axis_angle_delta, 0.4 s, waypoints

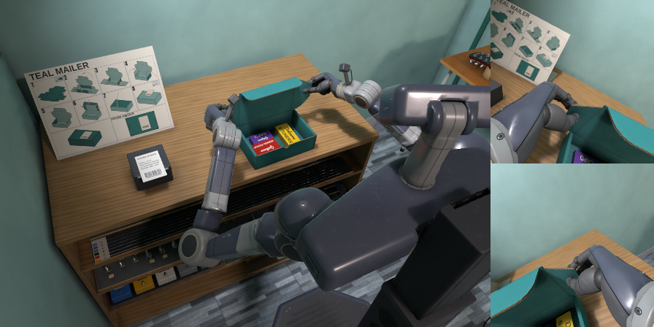R 645 -149 997, 50 71 -50, 82 -57 1, 0, tips 12 39 124, 23 50 125, 1 53 125, -11 42 56, -22 42 51. L 643 149 998, 50 -71 -50, -82 -58 0, 0, tips 15 -39 124, 24 -50 125, 9 -52 126, -10 -42 56, -22 -41 51. Base. Camera -267 511 1839, 60 -28 -75, -41 -91 1

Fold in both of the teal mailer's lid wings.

right position: -1.2 0.7 -0.3; rotation: 0.01 0.02 -1.00 11.9; thumb: 0.6 2.3 -1.0; index: -0.3 -0.9 -0.4; middle: 0.4 -1.3 -0.7; ring: 0.0 0.0 0.0; little: 0.0 0.0 0.0
left position: -1.2 -0.9 0.0; rotation: 0.01 0.04 1.00 12.0; thumb: 0.3 -2.2 -1.0; index: -0.4 1.0 -0.5; middle: -0.4 1.5 -1.0; ring: 0.0 -0.1 -0.1; little: 0.1 0.1 0.1
base: 0.0 0.0 0.0
